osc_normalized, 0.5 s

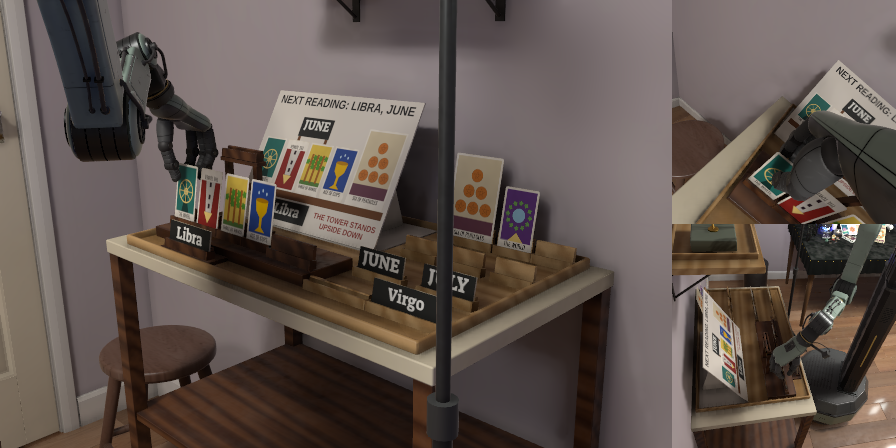R 276 614 957, -6 -2 -100, 85 52 -6, 12, tips 19 41 149, 27 72 150, 5 72 149, -16 73 145. Base. Camera 93 -927 1272, 30 91 -27, 95 -32 -3

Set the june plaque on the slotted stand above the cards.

[0.057, -0.056, 0.297, 0.009, 0.011, 0.001, 0.69, 0.000, -0.022, -0.001, 0.000, 0.022, -0.001, 0.000, 0.017, 0.000, -0.006, 0.018, 0.000, 0.000, 0.000, 0.000]
